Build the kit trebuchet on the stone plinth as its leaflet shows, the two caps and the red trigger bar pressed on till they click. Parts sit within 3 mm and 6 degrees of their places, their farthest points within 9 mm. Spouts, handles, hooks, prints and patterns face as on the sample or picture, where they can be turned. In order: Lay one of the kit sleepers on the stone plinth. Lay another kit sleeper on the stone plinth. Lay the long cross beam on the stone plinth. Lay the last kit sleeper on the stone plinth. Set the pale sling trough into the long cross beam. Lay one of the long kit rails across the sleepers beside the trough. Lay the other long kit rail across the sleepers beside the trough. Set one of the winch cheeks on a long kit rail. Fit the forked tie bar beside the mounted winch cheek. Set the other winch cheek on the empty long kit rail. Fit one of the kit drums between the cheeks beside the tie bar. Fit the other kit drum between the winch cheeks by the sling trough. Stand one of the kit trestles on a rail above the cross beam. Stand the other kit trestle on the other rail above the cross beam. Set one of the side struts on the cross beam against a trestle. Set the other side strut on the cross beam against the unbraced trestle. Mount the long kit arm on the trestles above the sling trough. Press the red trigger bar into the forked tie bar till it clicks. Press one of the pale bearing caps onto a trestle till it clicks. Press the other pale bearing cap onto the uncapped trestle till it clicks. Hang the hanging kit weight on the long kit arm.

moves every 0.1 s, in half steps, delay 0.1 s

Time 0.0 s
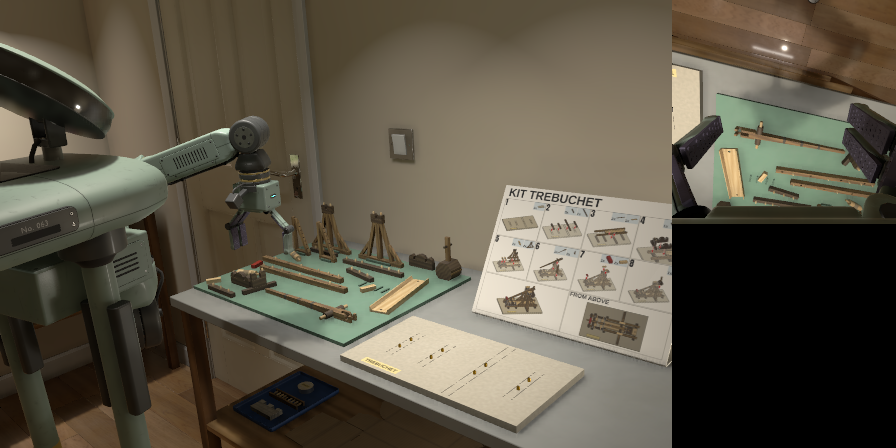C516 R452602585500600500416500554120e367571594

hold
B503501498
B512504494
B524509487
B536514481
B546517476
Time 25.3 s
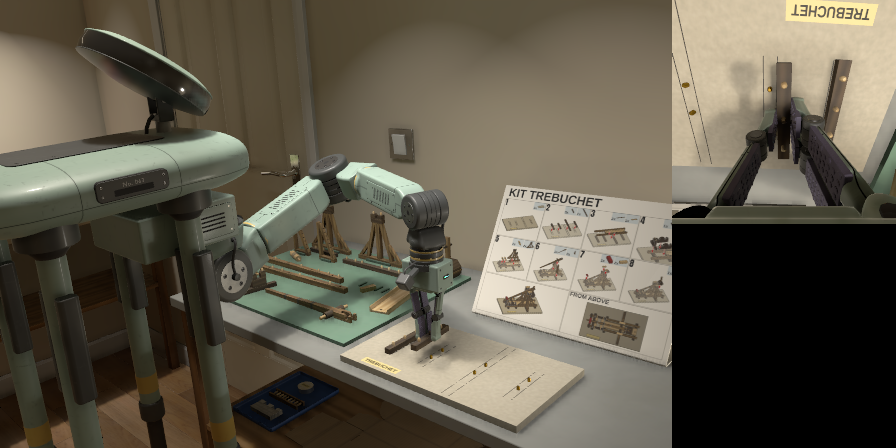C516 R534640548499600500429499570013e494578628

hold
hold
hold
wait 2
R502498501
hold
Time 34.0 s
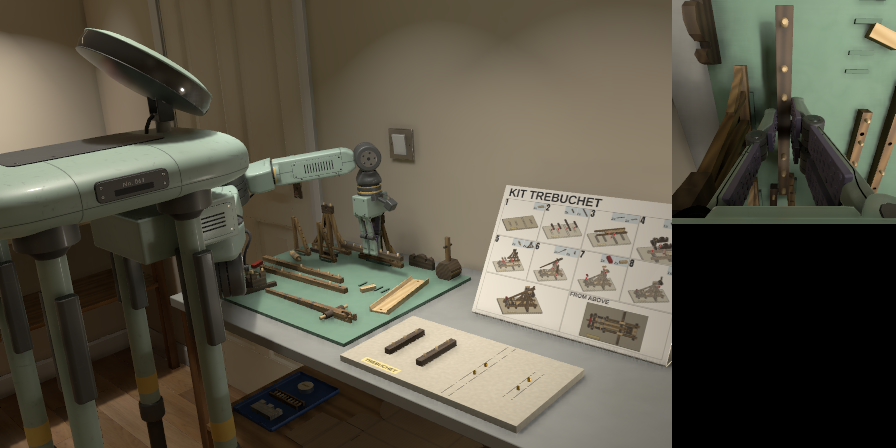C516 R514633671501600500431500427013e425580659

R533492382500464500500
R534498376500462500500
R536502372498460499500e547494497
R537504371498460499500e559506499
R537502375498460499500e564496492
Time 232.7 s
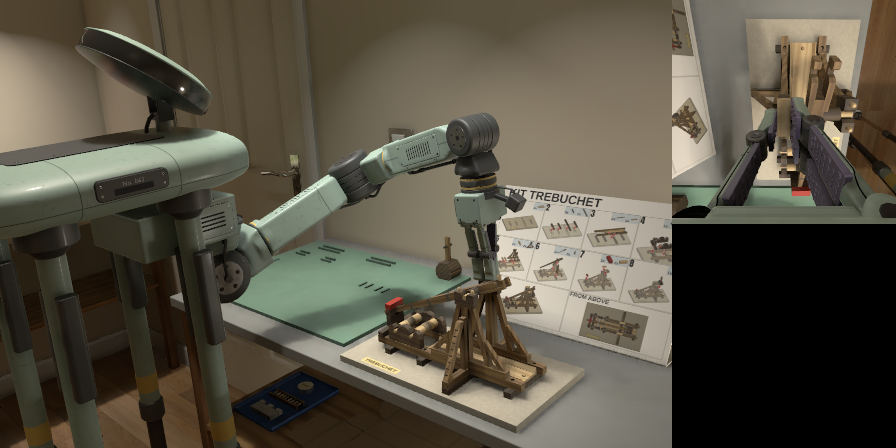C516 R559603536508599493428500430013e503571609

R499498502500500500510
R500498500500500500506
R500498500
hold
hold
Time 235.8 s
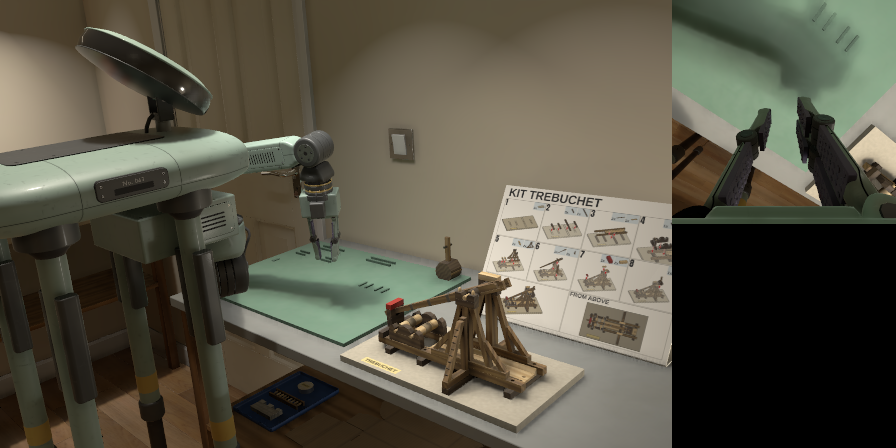C516 R479617621501599510600499496027e393573648

R420522569499440502500
R419522566501440503500
R416520567502440501500
R415520566502440501500e421522444
R415520565502440501500
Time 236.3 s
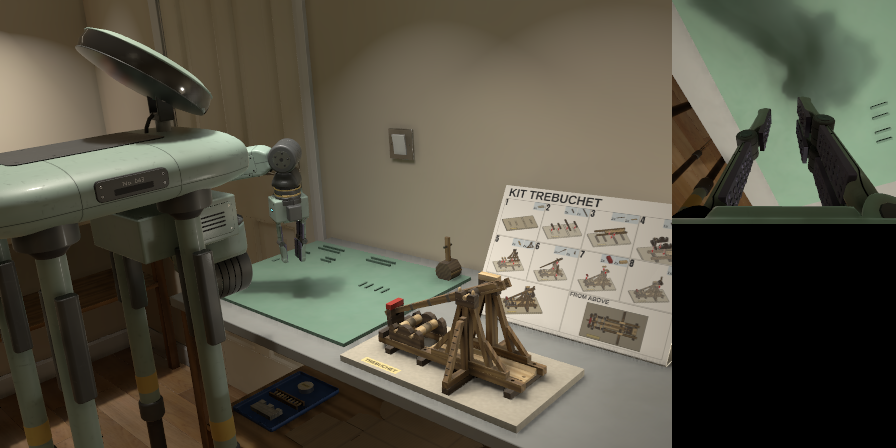C516 R457622639495600508587500550027e369579634

R415522565501440503500e439500435
R415522565501440503500e448494435
R416520563502442501500
R412520563502440501500
R413520561502440501500
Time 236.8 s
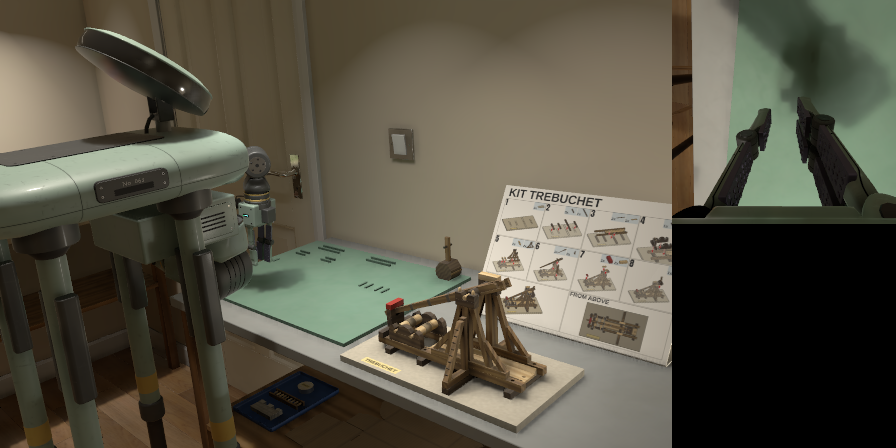C516 R434628656491600505548500588027e356580618

R413520561502440501500
R413520561502440501500
R416520556502444501500
R422518552502448501500
R438514542500458500500e493510492
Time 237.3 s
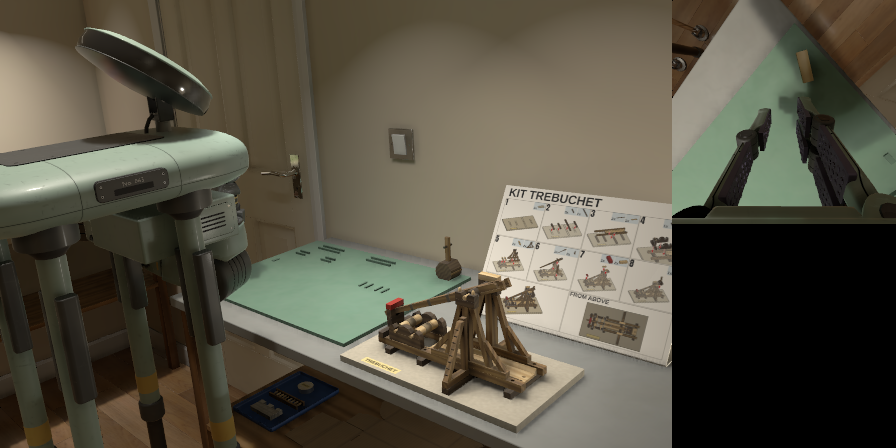C516 R413633670490600500500500600028e351581611

R455510531501470503500e496508498
R476506517501484503500
R493502505502494501500
R499500502
hold
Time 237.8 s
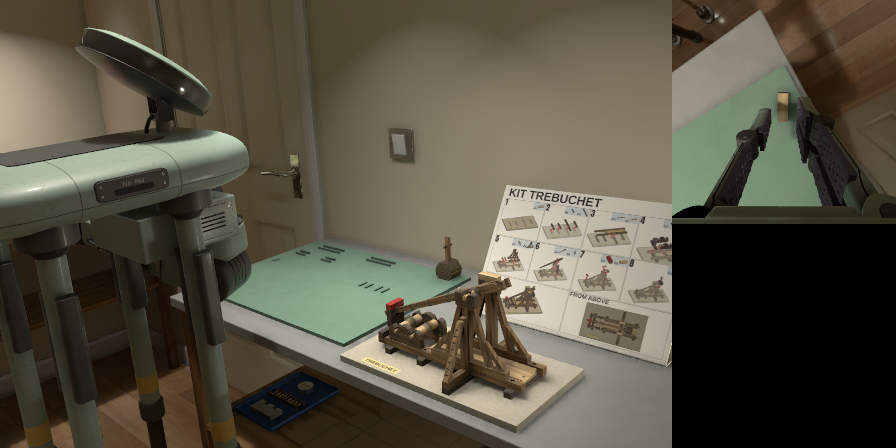C516 R403636676490599498476500597028e350583610

hold
hold
hold
R503498499
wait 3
R500512500
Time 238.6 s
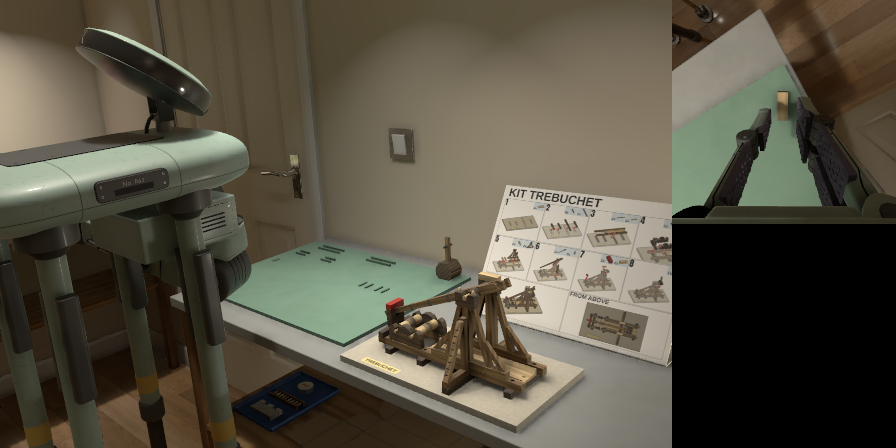C516 R403635676490599498476500597028e350582610

R501526498
R501538498498500499500
R501542498
R500534500
R500524500
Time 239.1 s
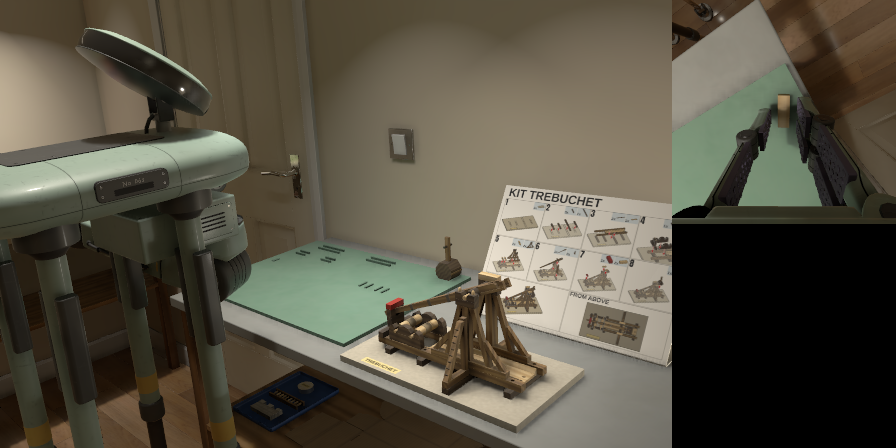C516 R403643676490599497476501597028e349586610

R500512500
hold
hold
R500500500500500500472
hold
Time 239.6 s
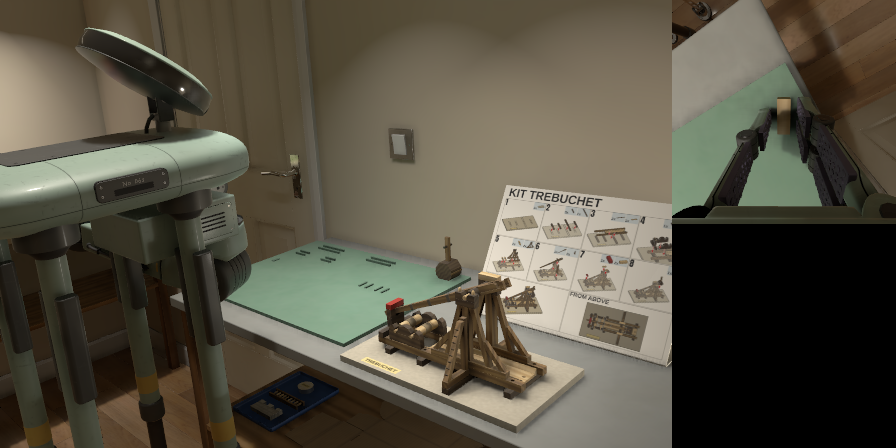C516 R403646676490599497476500597027e349587610

hold
hold
hold
hold
hold
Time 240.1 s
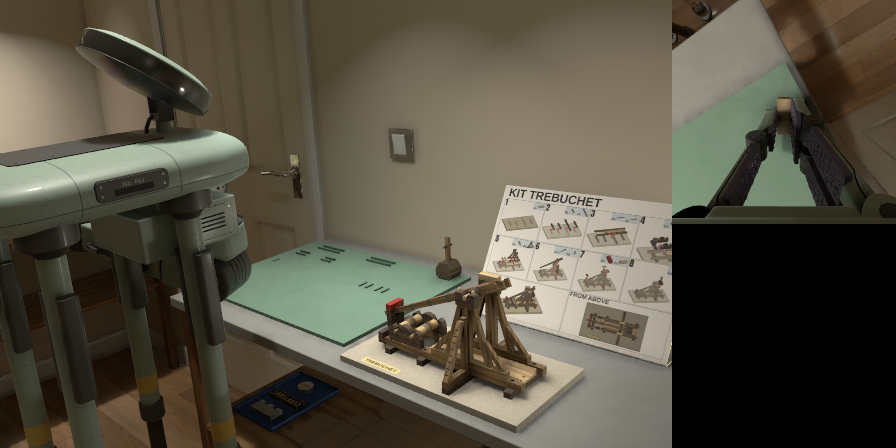C516 R403646676490599497476501597014e349587610

hold
hold
R500494500
R500486500
R500470500
R500458500
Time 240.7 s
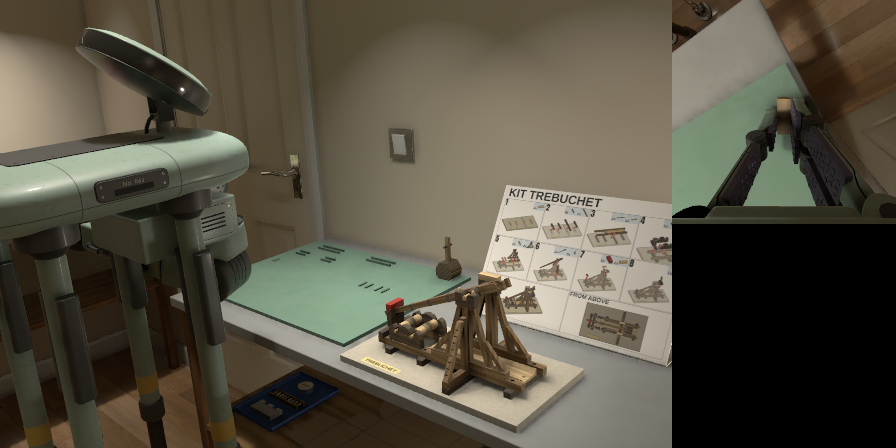C516 R403644676490599497476500597013e349586610

R500454500
R500460500
R500474500
hold
hold
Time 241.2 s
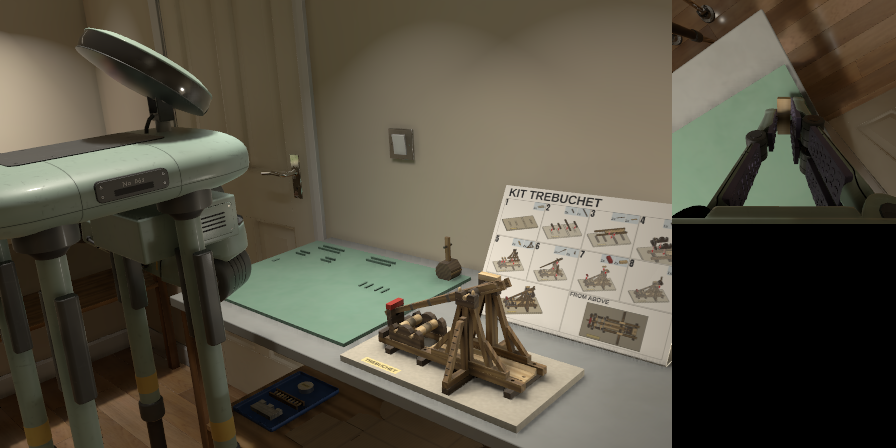C516 R403634676490599497476500597013e350581610

hold
hold
R521496486500514500500
R542490470500530500500
R562484453501546503500e504498509
R575482442500554500500
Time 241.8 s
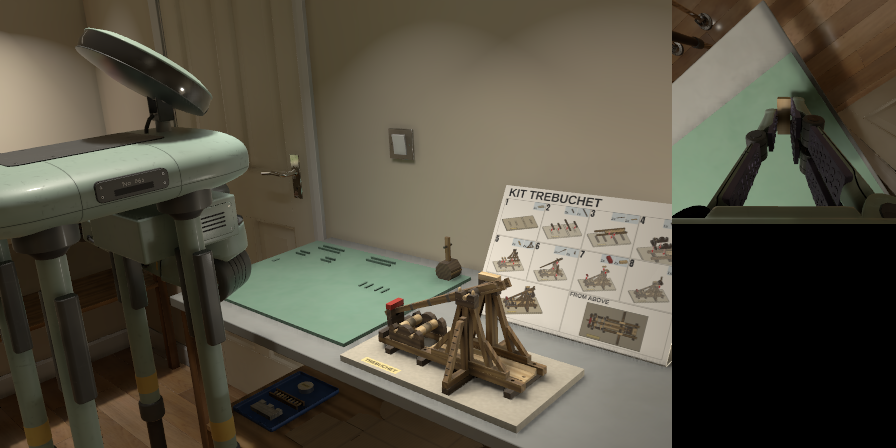C516 R409633672489599499491500600013e351581610

R583480434498558499500
R584480433498560499500
R583480434498560499500
R583480434498560499500
R582480432498560499500e530498547
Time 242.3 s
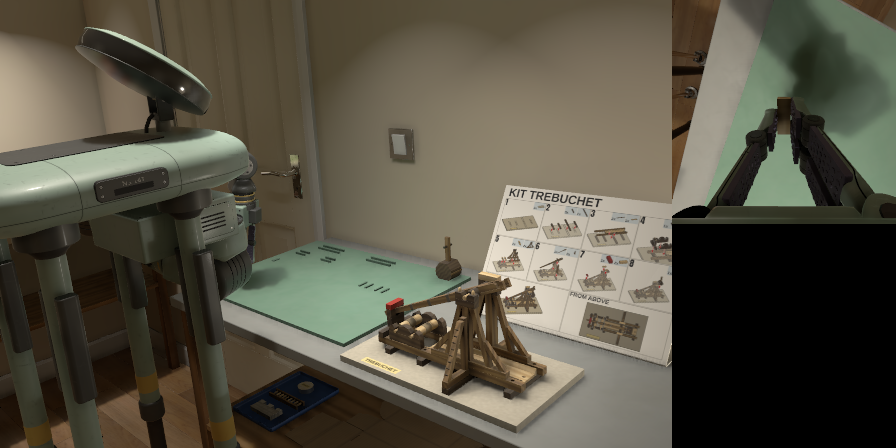C516 R432627653490599506548500588013e355578617

R583478430498562499500
R581480429498562499500
R578480430498560499500
R578480430498560499500
R580478426496562498500
